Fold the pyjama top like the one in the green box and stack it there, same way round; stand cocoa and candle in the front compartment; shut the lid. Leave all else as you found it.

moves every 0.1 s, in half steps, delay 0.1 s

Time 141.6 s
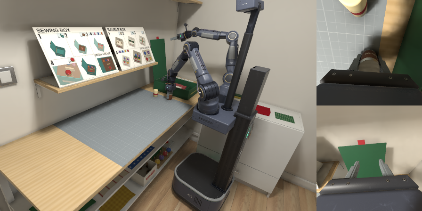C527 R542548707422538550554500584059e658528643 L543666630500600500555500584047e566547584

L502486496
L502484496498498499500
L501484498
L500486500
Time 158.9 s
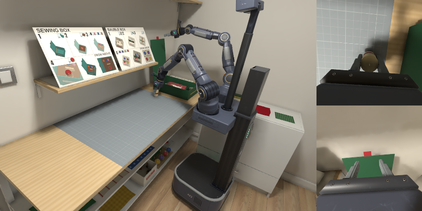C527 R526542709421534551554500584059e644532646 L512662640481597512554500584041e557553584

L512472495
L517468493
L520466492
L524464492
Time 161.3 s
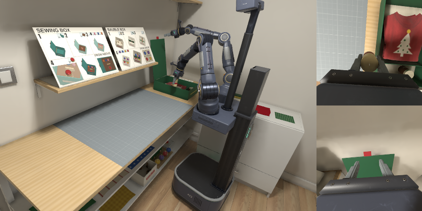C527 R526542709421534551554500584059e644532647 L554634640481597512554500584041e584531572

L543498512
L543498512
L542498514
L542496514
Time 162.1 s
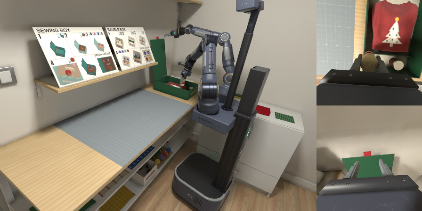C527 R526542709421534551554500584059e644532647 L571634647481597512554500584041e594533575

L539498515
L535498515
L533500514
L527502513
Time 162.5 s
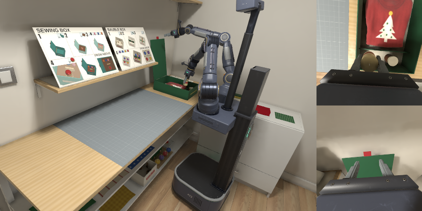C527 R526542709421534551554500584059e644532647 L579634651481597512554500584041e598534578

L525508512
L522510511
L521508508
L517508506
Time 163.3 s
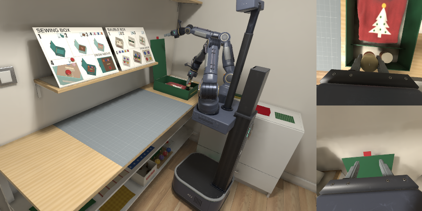C527 R526542709421534551554500584059e644532647 L587637655481597512554500584041e603538582

hold
L501500498
L499508497
L499518497
L500528496
L499534497
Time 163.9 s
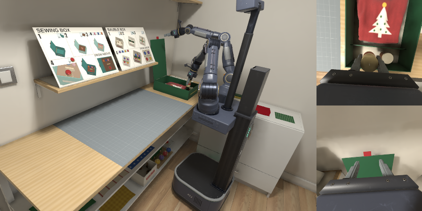C527 R526542709421534551554500584059e644532647 L587639655481598512554500584041e603539583

L499536497
L499538497
L500538496
L500538496
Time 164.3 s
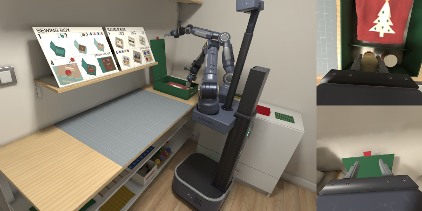C527 R526542709421534551554500584059e644532647 L587647655481597512554500584041e603542586

L499538497
L499536497
L499530497
L499522497
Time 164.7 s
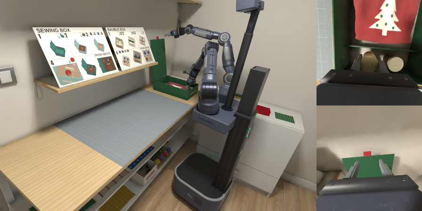C527 R526542709421534551554500584059e644532647 L586656655481598512554500584041e604546590

L499512497
hold
hold
hold
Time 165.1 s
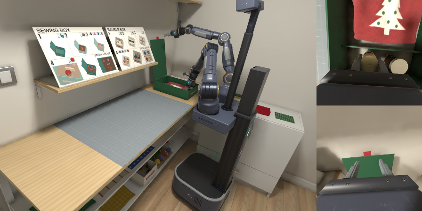C527 R526542709421534551554500584059e644532647 L586659655481598512554500584041e604548592

L499500497
L499504497
L502508496
L502510496
L502510496
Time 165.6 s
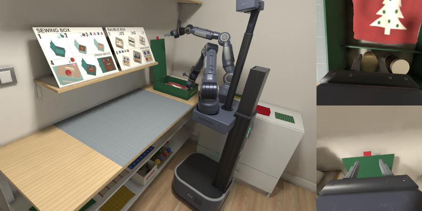C527 R526542709421534551554500584059e644532647 L586661655481597512554500584041e604548592

L499510497
L501510498
L501510498
L502510496
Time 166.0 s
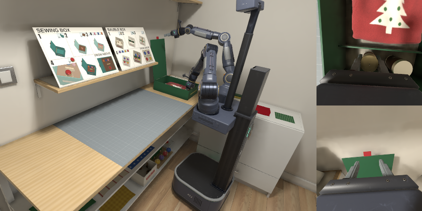C527 R526542709421534551554500584059e644532647 L586663655481598512554500584041e604550593

L501498498
hold
hold
L500498496
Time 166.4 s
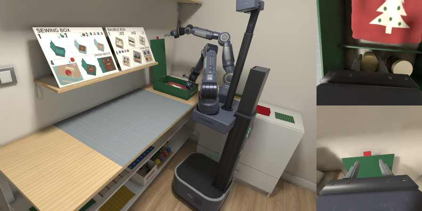C527 R526542709421534551554500584059e643532647 L586663655481597512554500584041e604550594

hold
hold
hold
L499498497502502501517
hold
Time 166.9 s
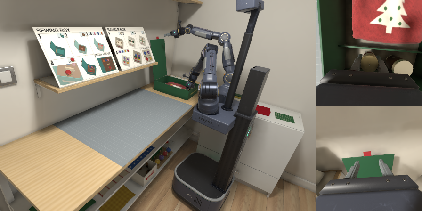C527 R526542709421534551554500584059e644532647 L586663655481597512554500584041e604550593

L499498497499500502500
hold
L501498498500500500500
hold
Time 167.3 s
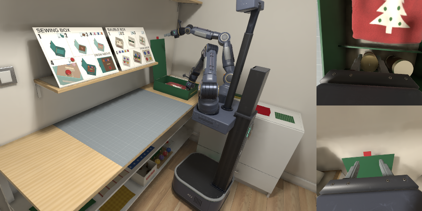C527 R526542709421534551554500584059e644532647 L586663655481597512555500584041e605550593

hold
hold
hold
hold
hold
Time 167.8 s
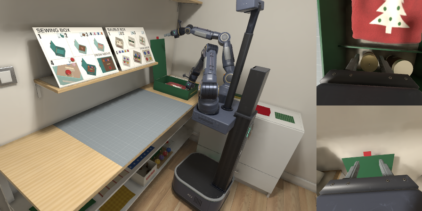C527 R526542709421534551554500584059e644532647 L586663655481597512555500584058e604550593

L502490496
L503478495
L503466495
L503460495
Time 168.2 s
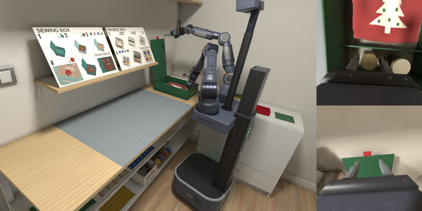C527 R526542709421534551554500584059e644532647 L587660655481597512555500584058e604548592

L503452495
L502448492
L500444491500504500500
L496442489497506501500
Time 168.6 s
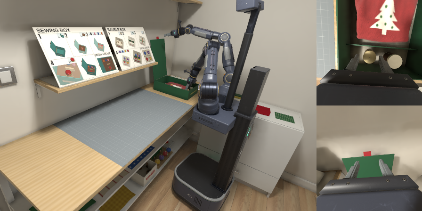C527 R526542709421534551554500584059e644532647 L587651654481597513555500583058e604543588

L495442488497508501500
L494442486499508502503
L493448483500508500500
L491452482497512501500
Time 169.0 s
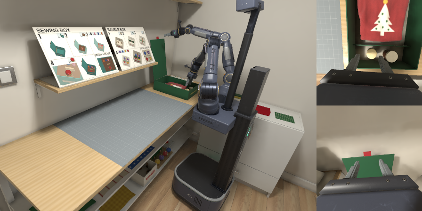C527 R526542709421534551554500584059e644532647 L586639652481597513560501580058e602537581

L487456480497520501500
L485458477498526499504
L482462473498530499500
L481464471498530499500
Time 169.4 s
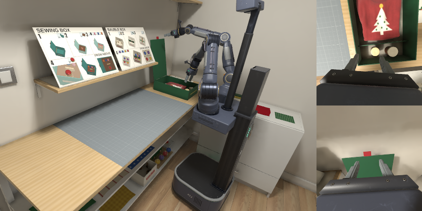C527 R526542709421534551554500584059e644532647 L583630648483598514572502570062e597532574

L477466466499530502500
L474466463499532502500
L470468461498532499500
L468470460498530499503
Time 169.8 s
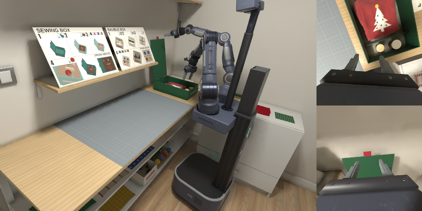C527 R526542709421534551554500584059e644532647 L578623641486598517586503552062e590527564

L469476458498526499500
L474482463498524499500
L477486469498520499500
L483490476499514502500
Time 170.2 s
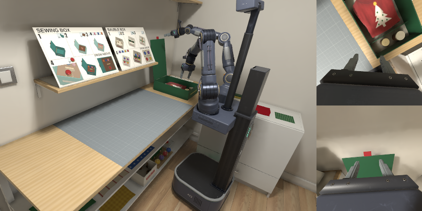C527 R526542709421534551554500584059e644532647 L572618633491598518594503534065e582524554

L491494487499508502500
hold
L501498498
hold
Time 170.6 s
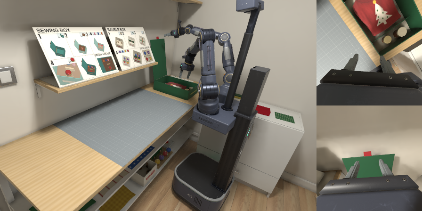C527 R526542709421534551554500584059e644532647 L570617631491598518596503529065e580523551

L500498496
R496500498 L497498487503504499500
R493502501 L491496478505510498500
R487502503 L486494469507516499500
R485502504 L484492461508520497500
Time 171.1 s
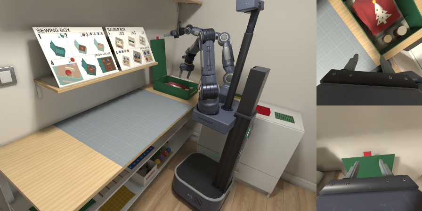C527 R525542709421534551554500584059e643532647 L569617629492598520596502526065e579523548

R484504505 L482492455510524498500
R481506506 L481490453510524498503
R481506506 L481490453510524498500
R483504507500500500497 L480492454510524498500
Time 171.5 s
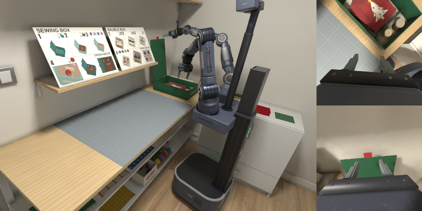C527 R522543711421534551554500584059e639534648 L565615621497596527599500511065e575522536

R484504505 L481492453510524498500
R483504507 L481490453510524498500
R483506507 L481490453510524498500
R483506507 L483492454510524498500
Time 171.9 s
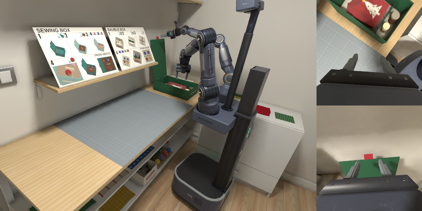C527 R518545713421534551554500584056e634537650 L561614611504594535600498493068e573522523

R483506507 L483492454508524497500
R486504506 L484492456507524499500
R488502505 L486492464507520499500
R492500503 L491494473505514498500
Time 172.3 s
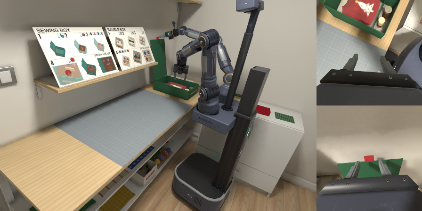C527 R514546715421534551554500584056e630540651 L557612602512591540597498475068e574523513

R496500500 L496496485503508499500
hold
hold
hold
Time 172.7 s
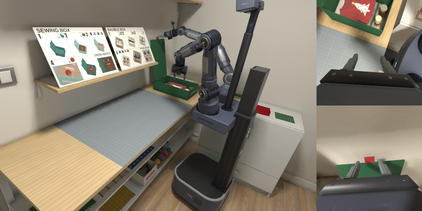C527 R512547715421534551554500584056e628541652 L556611599515590541595498469068e575523510

L501500498
R503498499
R504498500
hold
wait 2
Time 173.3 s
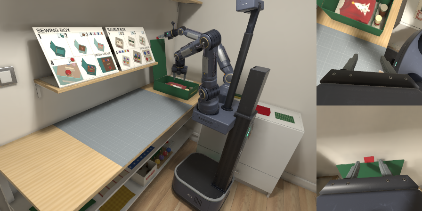C527 R513547715421534551554500584056e628541652 L556612599515590541595498469068e575523510

R496502503500500500497
R489506508
R483508512
R481506511
R479506510502500501500
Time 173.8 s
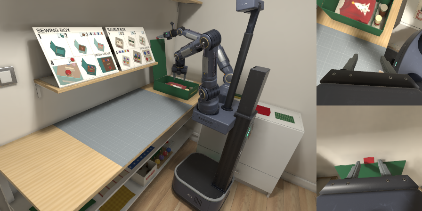C527 R510548717421535551554500584053e625544653 L555612599515590541595498469068e575523510

R481506511
R482508509
R487506509
R494502504
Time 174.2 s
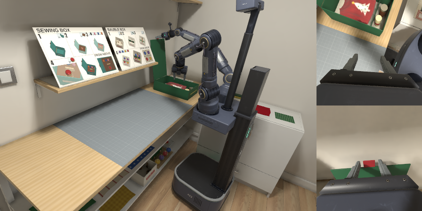C527 R506550720421534551554500584053e619549654 L555612599515590541595498469068e575523510

R500498500
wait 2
R503500499500500500473
R503500499500500500460
R503498499500500500460
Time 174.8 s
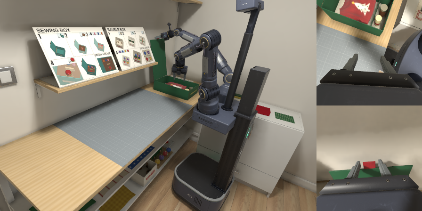C527 R505550720421534551554500584053e618550654 L555612599515590541595498469068e575523510

R501498498500500500460
R502498496500500500460
hold
hold
hold
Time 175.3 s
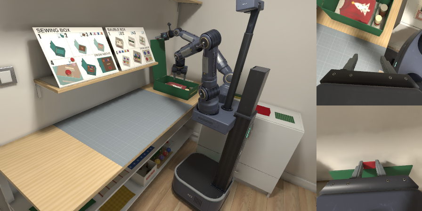C527 R505550721421534551554500584036e618550654 L556612599515590541595498469068e575523510

hold
R507498495
R512496490498500499500
R517496488497500496500
R520496486
R524494483497500496500
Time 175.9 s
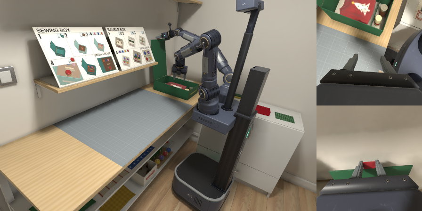C527 R506550719421535551554500584036e620548654 L556612599515590541595498469068e575523510

R526494479496500496500
R529494478496500494500
R528494480496500494500
R529494481
